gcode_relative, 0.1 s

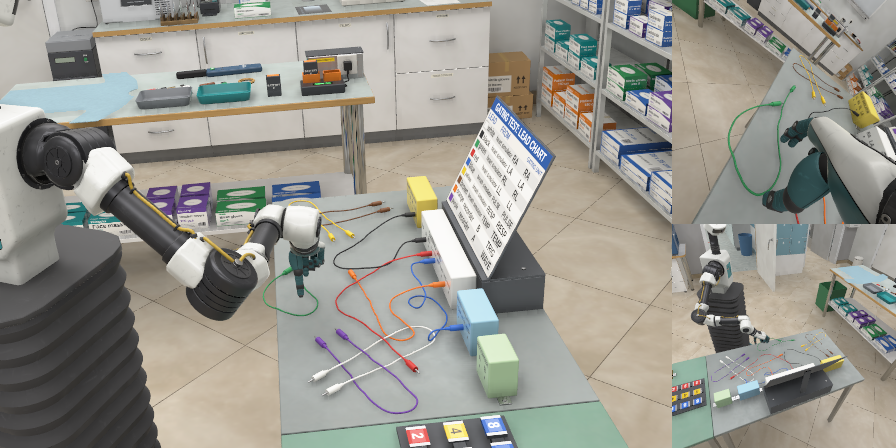R 395 -396 72, -1 3 -100, 92 39 0, 73, tips 15 4 124, 23 91 125, 6 93 126, -10 40 66, -21 39 60. Base. Camera -974 -1110 969, 82 37 -44, 38 -92 -6

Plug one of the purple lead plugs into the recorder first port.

G91 G1 X-8.3 Y-2.2 Z1.3 A-0.3 B0.0 C-5.9 S49.8
M100 (thumb) 0.0 4.6 0.1
M100 (index) 0.0 -3.2 -0.1
M100 (middle) 0.0 -2.6 0.1
